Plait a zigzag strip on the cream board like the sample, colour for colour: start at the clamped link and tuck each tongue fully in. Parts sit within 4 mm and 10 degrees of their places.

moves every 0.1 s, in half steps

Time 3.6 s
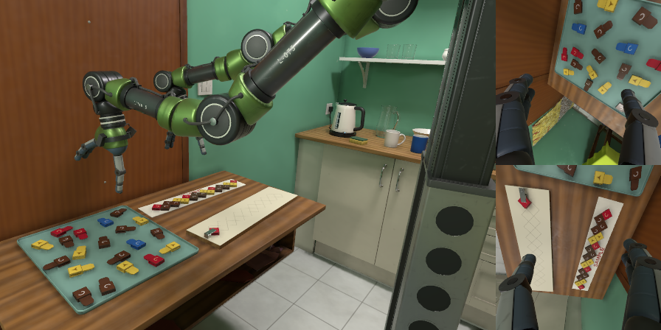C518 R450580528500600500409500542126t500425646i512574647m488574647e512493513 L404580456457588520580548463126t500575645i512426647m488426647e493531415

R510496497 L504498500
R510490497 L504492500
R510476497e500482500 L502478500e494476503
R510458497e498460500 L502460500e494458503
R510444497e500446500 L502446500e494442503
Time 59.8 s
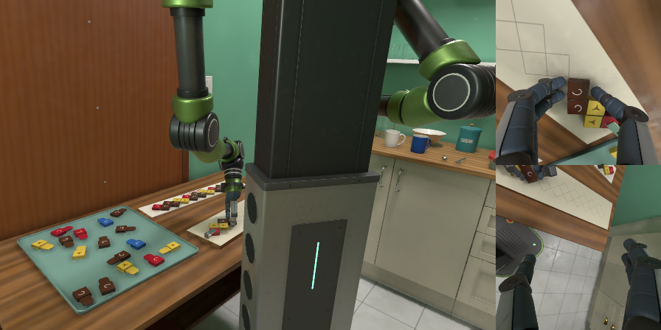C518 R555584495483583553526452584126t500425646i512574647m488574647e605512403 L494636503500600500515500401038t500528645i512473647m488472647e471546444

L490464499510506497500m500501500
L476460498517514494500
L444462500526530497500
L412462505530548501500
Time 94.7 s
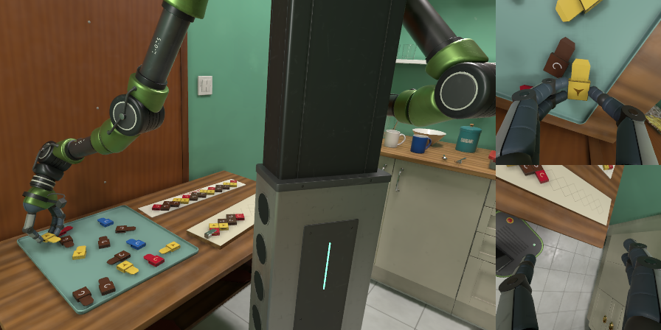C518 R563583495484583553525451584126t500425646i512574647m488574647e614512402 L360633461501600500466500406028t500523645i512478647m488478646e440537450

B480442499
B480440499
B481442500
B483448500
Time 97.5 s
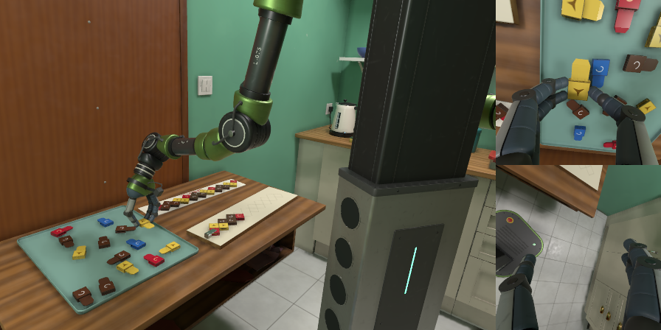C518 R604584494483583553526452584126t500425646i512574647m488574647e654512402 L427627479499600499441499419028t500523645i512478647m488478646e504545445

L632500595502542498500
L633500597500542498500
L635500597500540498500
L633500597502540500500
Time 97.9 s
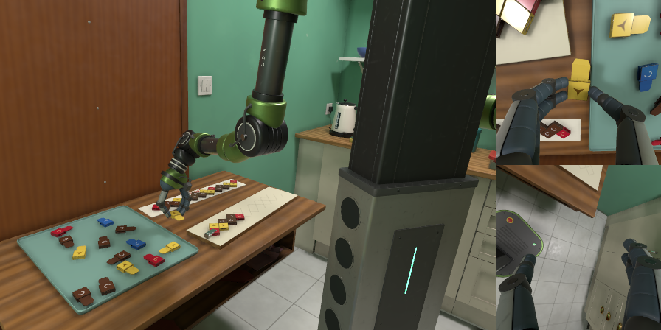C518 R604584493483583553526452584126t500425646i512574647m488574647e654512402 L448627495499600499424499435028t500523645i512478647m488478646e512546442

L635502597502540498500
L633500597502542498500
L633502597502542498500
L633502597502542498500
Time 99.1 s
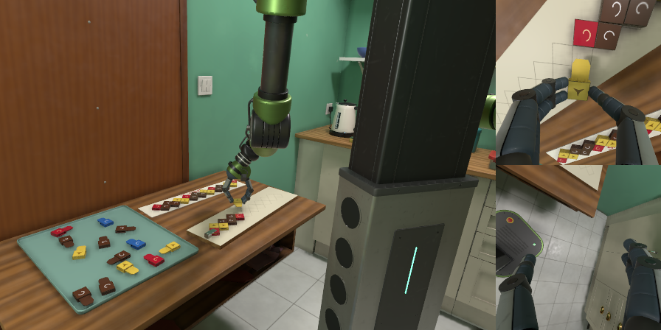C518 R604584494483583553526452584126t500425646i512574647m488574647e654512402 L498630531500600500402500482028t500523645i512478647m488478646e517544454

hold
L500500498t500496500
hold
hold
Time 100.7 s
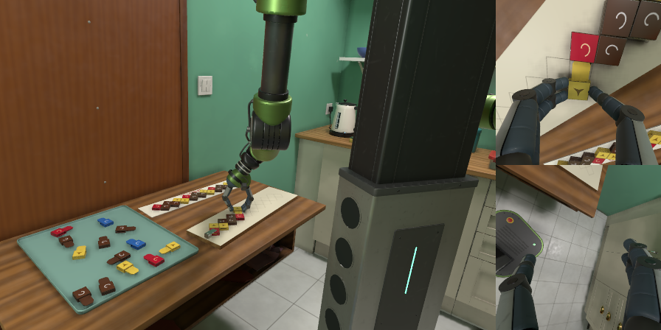C518 R604584494483583553526452584126t500425646i512574647m488574647e654512402 L498636526500600500402500482029t500523646i512478647m488478646e517545451

L504500463
L504500465
L503500474
L504500481
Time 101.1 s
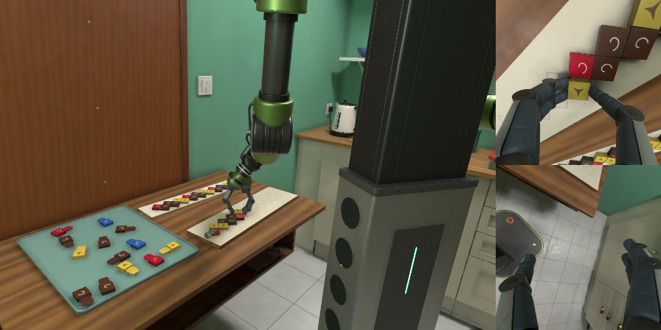C518 R604584493483583553526452584126t500425646i512574647m488574647e654512402 L499636521500600500402500482029t500523646i512478647m488478646e518546445

L501500490
hold
hold
hold
Lt500496499i500503499m500503500
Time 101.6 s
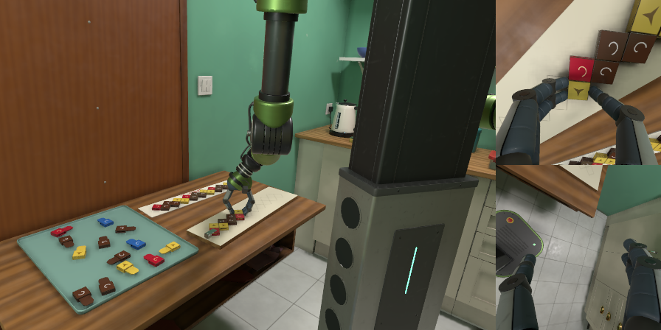C518 R604584494483583553526452584126t500425646i512574647m488574647e654512402 L499636520500600500402500482029t500523646i512478647m488478646e518546444

Lt500499500i500501500m500501500
Lt500501500i500499500m500499500
Lt500503500i500498500m500498500
Lt500504500i500497500m500497500
Lt500505500i500496500m500496500
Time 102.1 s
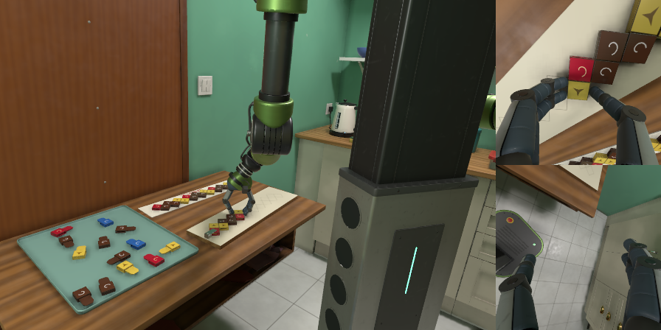C518 R604584494483583553526452584126t500425646i512574647m488574647e654512402 L499636520500600500402500482034t500526646i512475647m488475647e518546444

Lm500497500
Lt500504500
L500498500
L500486500
L498470496
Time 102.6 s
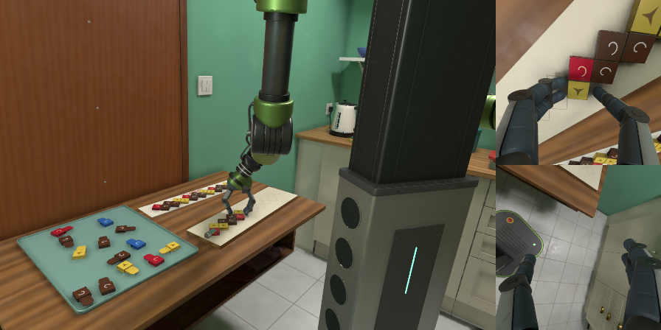C518 R604584494483583553526452584126t500425646i512574647m488574647e654512402 L499636520500600500402500482040t500530646i512473647m488473647e518546444

L478458484t500499500
L450456467500498500500
L412462445
L382472426500496500500t500499500
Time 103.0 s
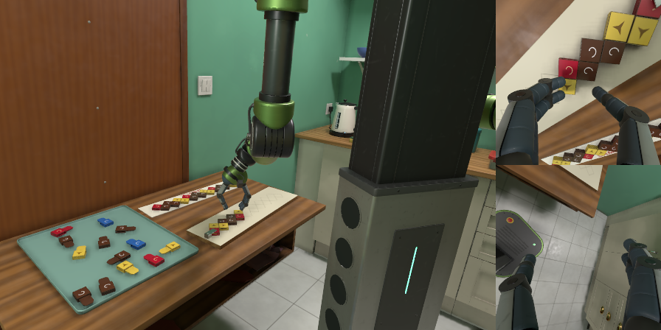C518 R604584494483583553526452584126t500425646i512574647m488574647e654512402 L492629516500600500402500482040t500530646i512473647m488473647e518546438

L362482414500496500500
L356490410500494500500
L356496410
L358498412498494502500
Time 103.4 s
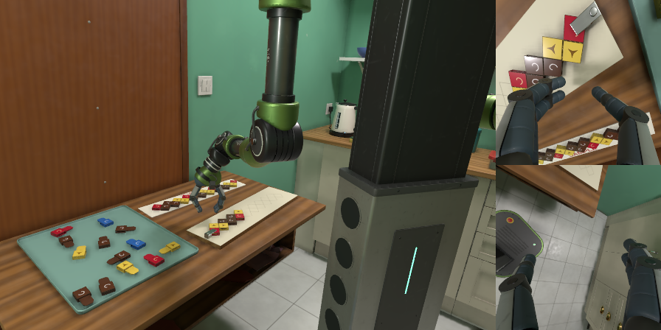C518 R604584493483583553526452584126t500425646i512574647m488574647e654512402 L470627502501600501402501479039t500529646i512473647m488473647e520546430

L360500412
L360500412498496502500
L356500410500496502500
L354500408500494502500
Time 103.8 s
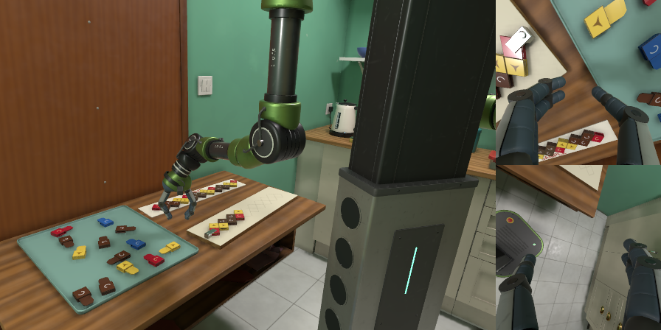C518 R604584493483583553526452584126t500425646i512574647m488574647e654512402 L447627488501600500403501477039t500529646i512473647m488473647e520546432

L350500407
L350500407498494504500
L350500407
L350500407498494502500
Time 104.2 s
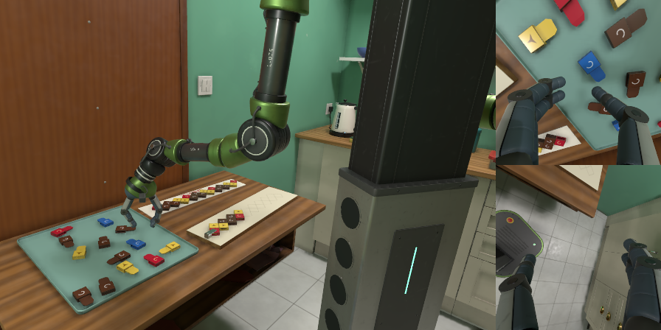C518 R604584493483583553526452584126t500425646i512574647m488574647e654512402 L423627472501600500404501474039t500529646i512473647m488473647e512546438

L350500407
L352502409500494502500
L365504415
L384506428500496502500
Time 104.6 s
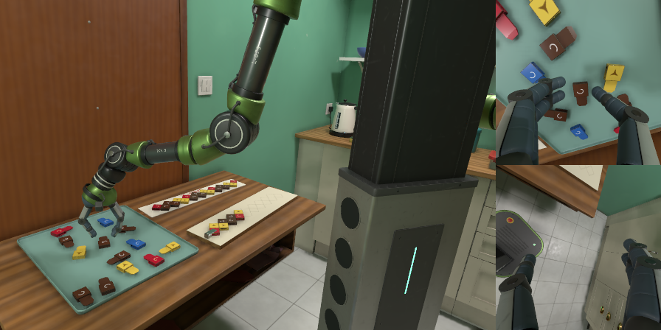C518 R604584493483583553526452584126t500425646i512574647m488574647e654512402 L398628457501600500404501471039t500529646i512473647m488473647e493543441

L416508446
L446508465
L474506481
hold
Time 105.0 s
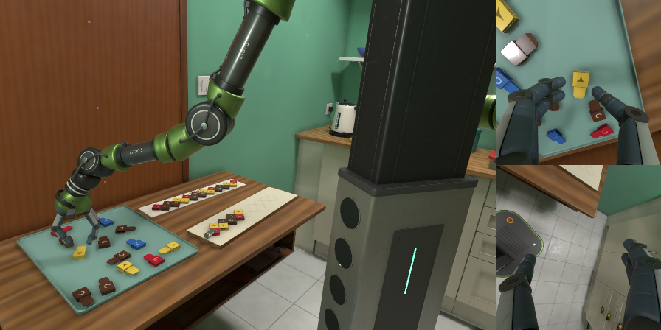C518 R604584493483583553526452584126t500425646i512574647m488574647e654512402 L387629450501600501405501470039t500529646i512473647m488473647e481539441

hold
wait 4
L502498502
hold
hold
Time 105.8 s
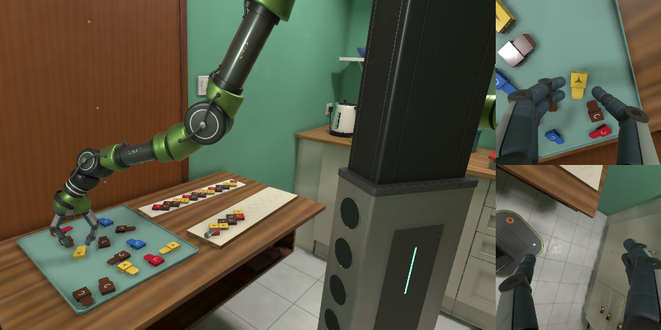C518 R604584493483583553526452584126t500425646i512574647m488574647e654512402 L386629450500600500405500470039t500529646i512473647m488473647e481538441

L502518502500498500500
L502540502
L502550502
L500546502t500498500i500501500m500501500
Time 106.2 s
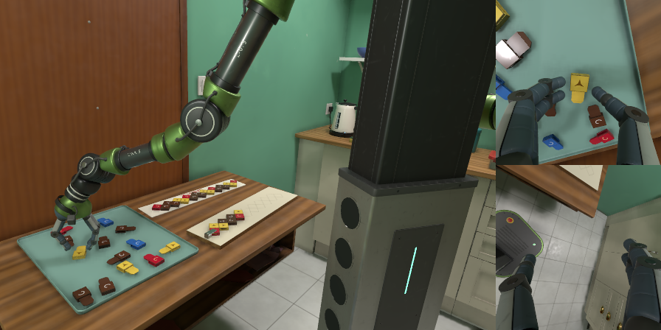C518 R604584493483583553526452584126t500425646i512574647m488574647e654512402 L386634450500600500405500469039t500529646i512473647m488473647e477537442

L500534502
L500522502
L502512500
hold
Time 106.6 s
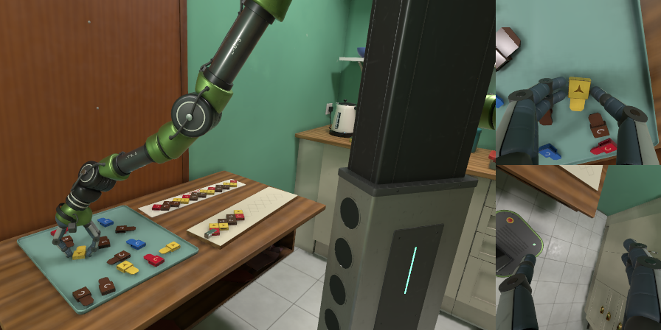C518 R604584493483583553526452584126t500425646i512574647m488574647e654512402 L386639450500600500405500469036t500527646i512474647m488473647e473534443

L504500500
Lt500495500i500505500m500505500
hold
L502500500t500495500i500505500m500506500
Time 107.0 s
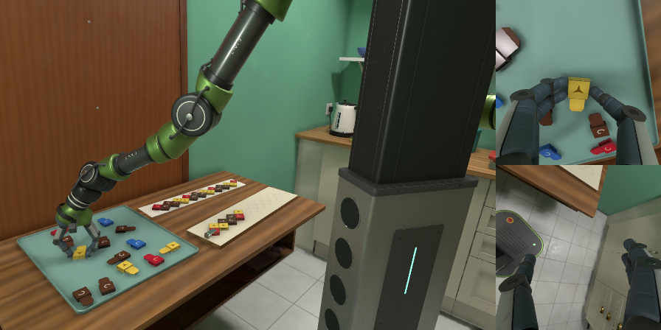C518 R604584493483583553526452584126t500425646i512574647m488574647e654512402 L386639450500600500405500469031t500524646i512476647m488476647e473535443

Lt500497499i500502499m500502499
Lt500494498i500504499m500504499
hold
Lt500494498i500505499m500505499
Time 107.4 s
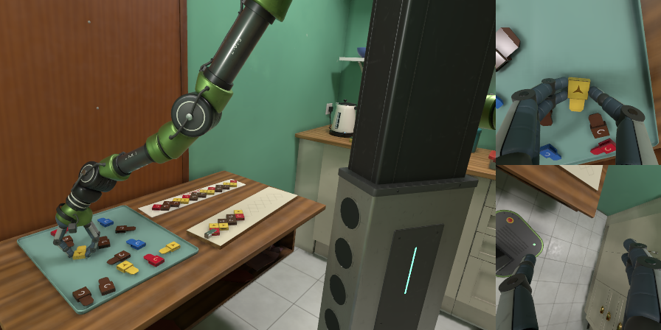C518 R604584493483583553526452584126t500425646i512574647m488574647e654512402 L386639450500600500405500469029t500523645i512477647m488477647e473534443

L502500500
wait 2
L502486500
L502470500
L509458505500498502500
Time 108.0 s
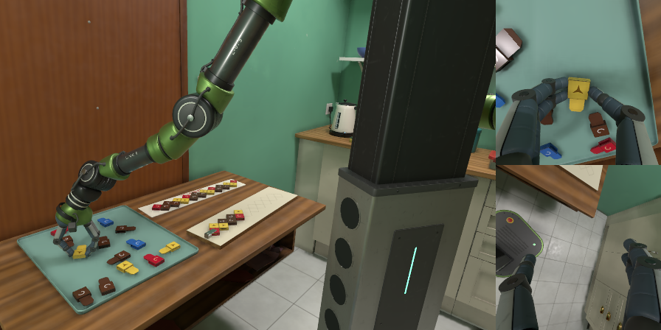C518 R604584493483583553526452584126t500425646i512574647m488574647e654512402 L386638450500600500405500469028t500523645i512477647m488478647e475535443

L521454510498494500500
L551454527498484500500
L581452544500474500500
L613460563500466500500
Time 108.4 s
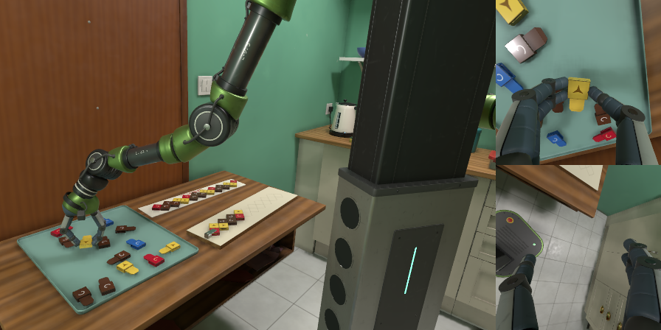C518 R604584493483583553526451584126t500425646i512574647m488574647e654512402 L392631454500600500407500463028t500523645i512477647m488478647e486540442

L632470573500460500500
L643482578500458500500
L645492580500456500500
L647498579500454500500
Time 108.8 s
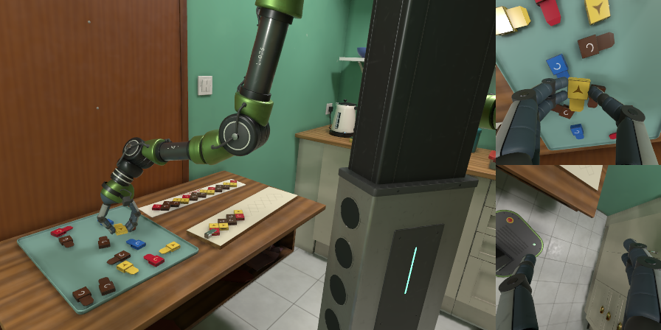C518 R604584494483583553526452584126t500425646i512574647m488574647e654512402 L414627466500600500418500442028t500523645i512477647m488478647e504545441

L645500580500454500500
L645500580500454500500
L645500582502456500500
L647500581504456500500
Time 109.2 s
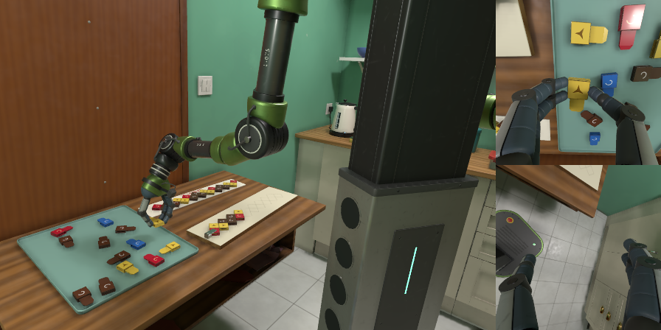C518 R604584493483583553526452584126t500425646i512574647m488574647e654512402 L438626479498600500436499423028t500523645i512477647m488478647e513546439

L649500579506454499500
L647498579508454501500
L647498579512454503500
L647498579516456502500
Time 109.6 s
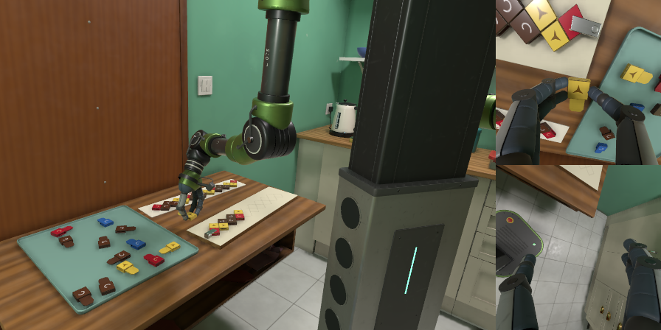C518 R604584493483583553526452584126t500425646i512574647m488574647e654512402 L462626492496600503457501410028t500523645i512477647m488478647e516546437

L649496579520456502500
L647496579522456498500
L647498577519456492500
L647500577517456486500
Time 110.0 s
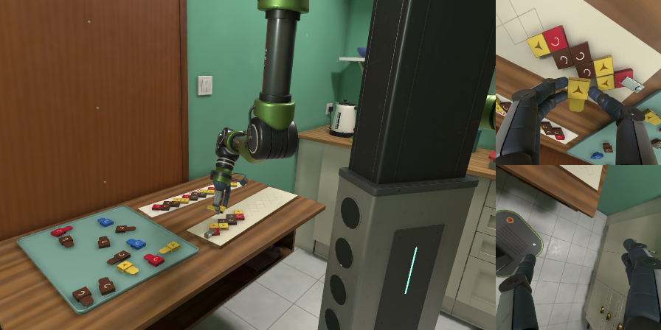C518 R604584493483583553526452584126t500425646i512574647m488574647e654512402 L486626506493599513481512403028t500523645i512477647m488478647e518546436

L645504580512456483500
L641514580500456484500
L630524575488460483500
L603530562480468486500
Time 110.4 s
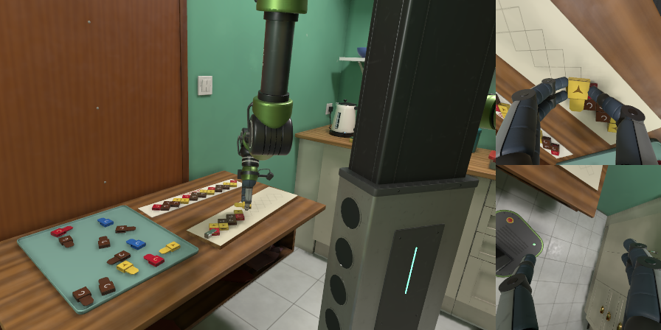C518 R604584493483583553526452584126t500425646i512574647m488574647e654512402 L509627518497599514506514401028t500523645i512477647m488478647e517546445

L571530543477478490500
L539524524479488494500
L517516510484494498500
L506508503490498499500
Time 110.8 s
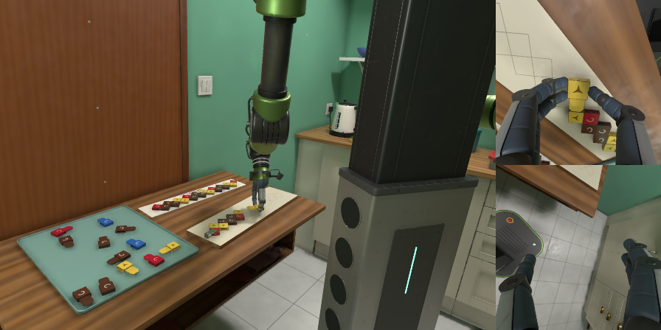C518 R604584494483583553526452584126t500425646i512574647m488574647e654512402 L518632524500600502516502401028t500523645i512477647m488478647e517543460

hold
L500500500
hold
hold
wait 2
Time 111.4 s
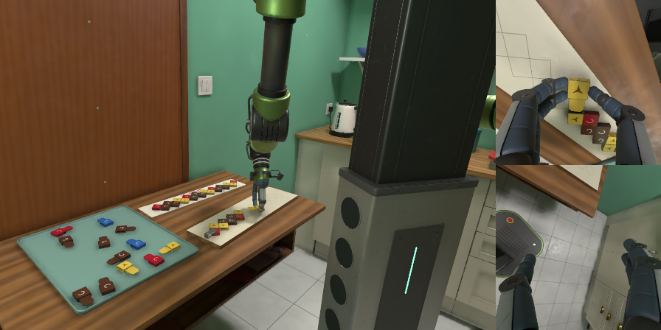C518 R604584494483583553526452584126t500425646i512574647m488574647e654512402 L518632524500600500516500401028t500523645i512477647m488478647e517542462

L498500498
hold
hold
L496506496
L492512497
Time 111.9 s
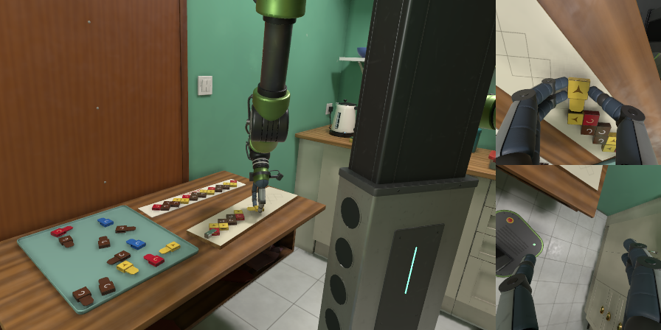C518 R604584494483583553526452584126t500425646i512574647m488574647e654512402 L518633523500600500516500401028t500523645i512477647m488478647e517542462

L490518497
L490518497
L490516497
L488512497
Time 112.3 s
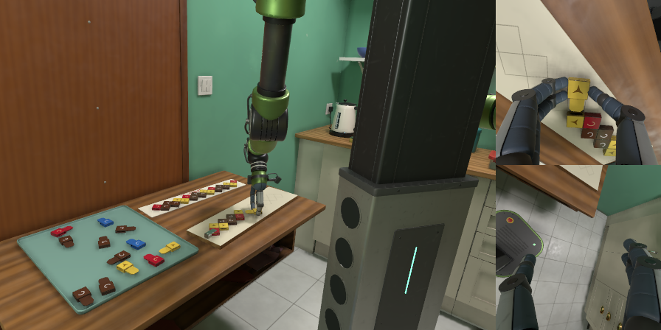C518 R604584494483583553526452584126t500425646i512574647m488574647e654512402 L516636523500600500516500401028t500523645i512477647m488478647e517542463

L483508496
L479504496
L471500493
L467500493
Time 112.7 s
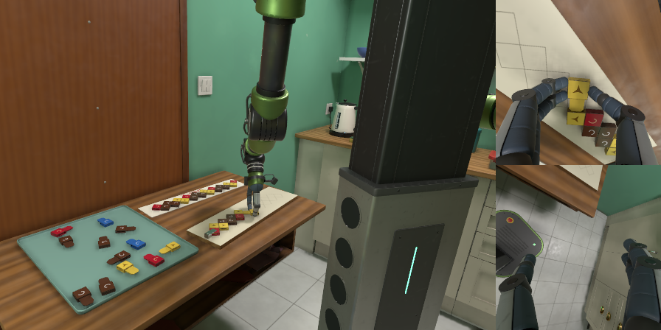C518 R604584494483583553526452584126t500425646i512574647m488574647e654512402 L513636523500600500516500401028t500523645i512477647m488478647e516542463

L465500492500498500500
L467500493
L473500495
L481500496500500500500
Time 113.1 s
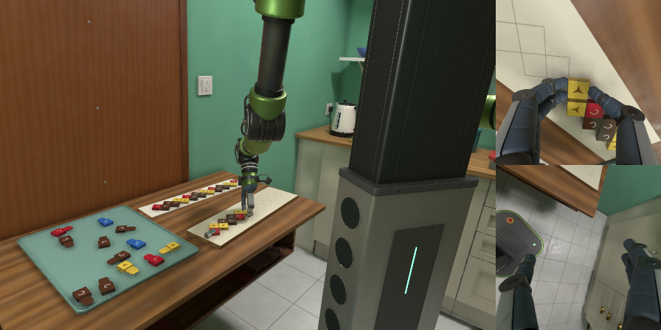C518 R604584494483583553526452584126t500425646i512574647m488574647e654512402 L507636522500600500517500401028t500523645i512477647m488478647e514542463

L490500497
hold
hold
hold
Lt500497500i500504499m500504499
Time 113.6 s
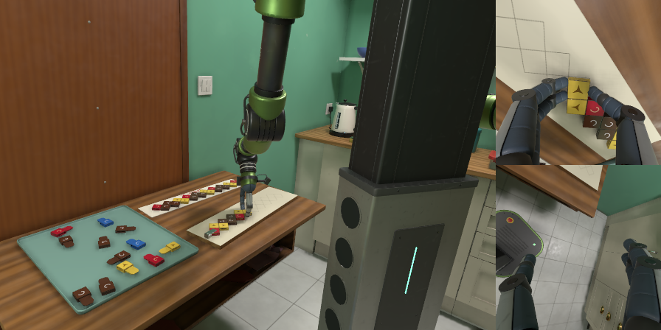C518 R604584494483583553526452584126t500425646i512574647m488574647e654512402 L507636521500600500517500401028t500523645i512477647m488478647e514542463

Lt500499500i500501500m500501500
Lt500501500i500499500m500499500
Lt500502500i500498500m500497500
Lt500503500i500496500m500496500
Lt500503500i500496500m500496500
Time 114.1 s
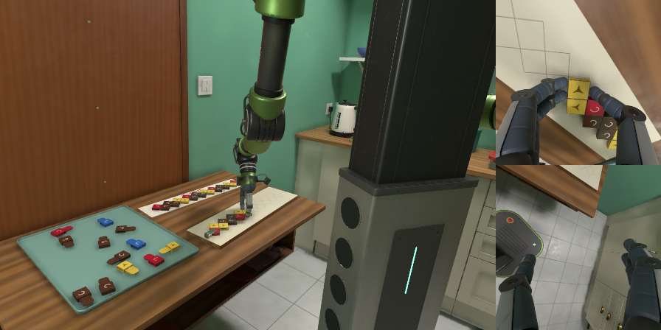C518 R604584494483583553526452584126t500425646i512574647m488574647e654512402 L507636521500600500517500401032t500525645i512476647m488476647e514542463

Lt500503500i500496500m500496500
L500500500i500496500
Lt500502499m500497500
hold
L500498500
L500484500t500499500
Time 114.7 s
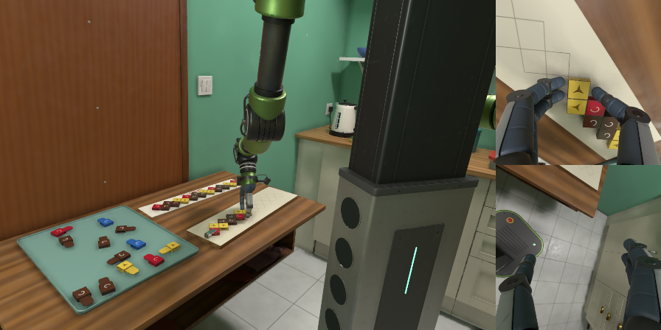C518 R604584494483583553526452584126t500425646i512574647m488574647e654512402 L507636522500600500517500401040t500529645i512472647m488472646e514542463

L500472498502500500500
L497466494508500501500t500500501i500501500m500501500
L493468487516502502500
L472466463525508505500
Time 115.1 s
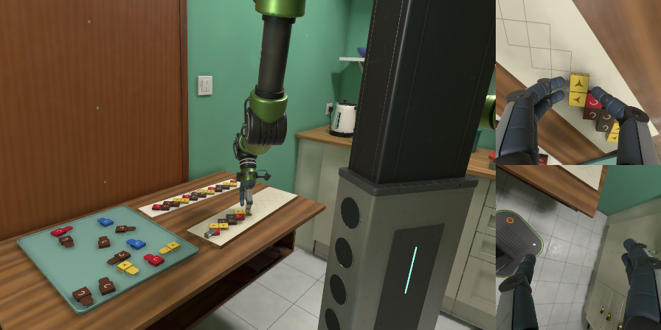C518 R604584494483583553526452584126t500425646i512574647m488574647e654512402 L506631521499600505516505401039t500528645i512472647m488472646e515544457

L449464437527514509500
L422466406519520512500
L402474385509526513500
L391486375497528512500
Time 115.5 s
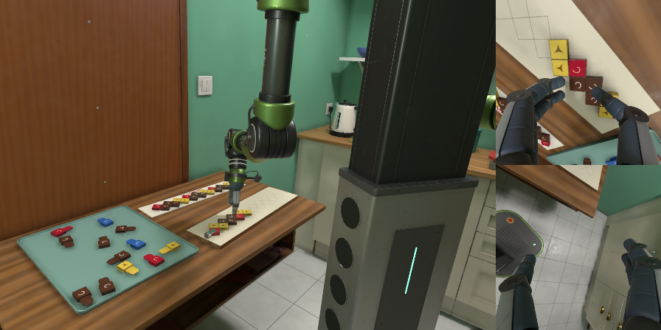C518 R604584493483583553526452584126t500425646i512574647m488574647e654512402 L493626506495599516504517401039t500528646i512472647m488472646e517546437

L386496371489530511500
L384502371483530508500
L384504371480530504500
L384506371478530498500
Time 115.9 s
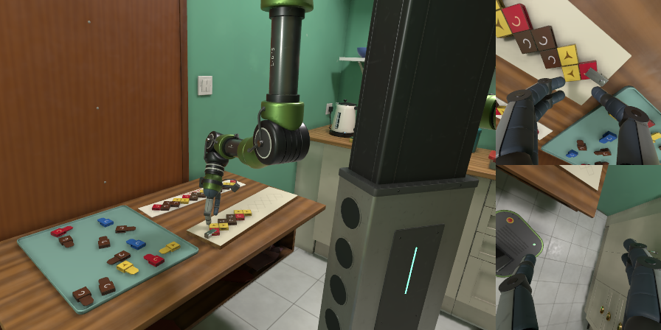C518 R604584493483583553526452584126t500425646i512574647m488574647e654512402 L474626485494599509487509401039t500528646i512472647m488472646e522546427

L386506371479530496500
L389504375483530494500
L391504377487530495500
L393502380492528497500
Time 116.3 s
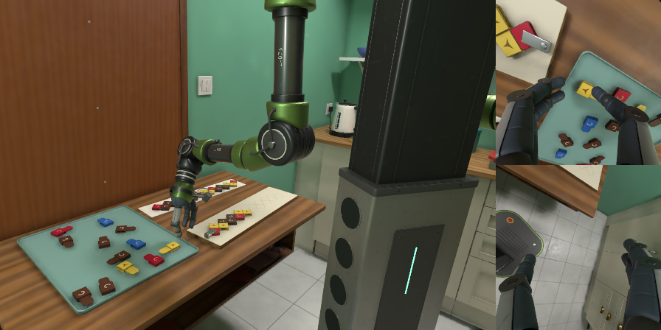C518 R604584493483583553526452584126t500425646i512574647m488574647e654512402 L458627467499600503472502404039t500528646i512472647m488472646e526546428

L393502380494528499500
L393502378496528500500
L391502377496530500500
L386502373498530500500
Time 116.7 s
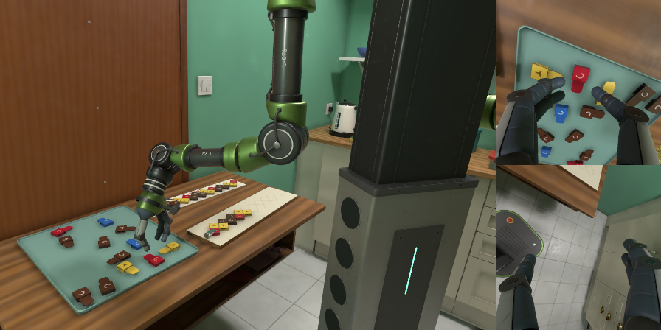C518 R604584493483583553526452584126t500425646i512574647m488574647e654512402 L439627445501600501455501411039t500528646i512472647m488472646e525546432

L384500369498532502500
L382502367498532502500
L384502369498532502500
L393506380498528502500
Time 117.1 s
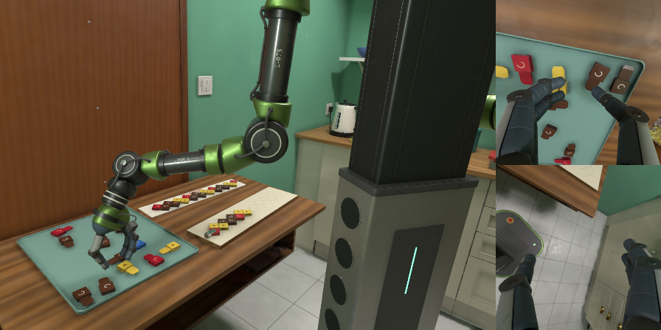C518 R604584493483583553526452584126t500425646i512574647m488574647e654512402 L420627423501600501440501420039t500528646i512472647m488472646e514546435

L405508395498524502500
L427510419498518502500
L448512443498514502500
L473508469
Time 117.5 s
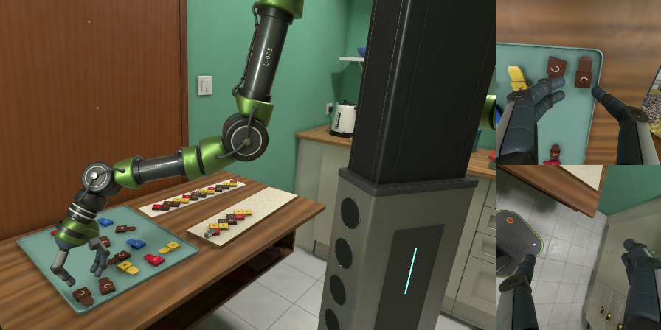C518 R604584493483583553526451584126t500425646i512574647m488574647e654512402 L408629410501600500432501427039t500528646i512472647m488473646e502545433

hold
hold
hold
hold
hold
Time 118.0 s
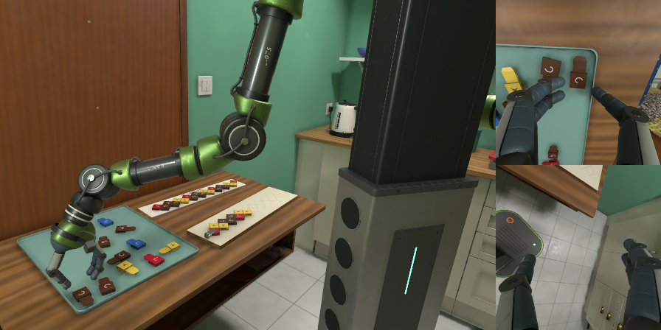C518 R604584493483583553526452584126t500425646i512574647m488574647e654512402 L408630409500600500431500427039t500528646i512472647m488473646e500545432

hold
hold
L502498502
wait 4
L514506503504500498500
L527514505506502495500
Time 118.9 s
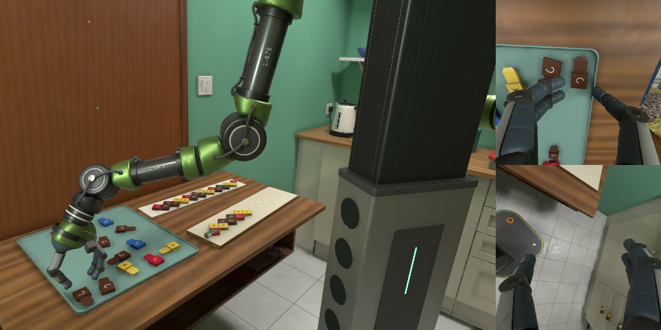C518 R604584493483583553526452584126t500425646i512574647m488574647e654512402 L409630410501600501431501427039t500528646i512472647m488472646e500545433

L537520506507502493500
L537520508507502493500
L533520507
L525520505504500498500
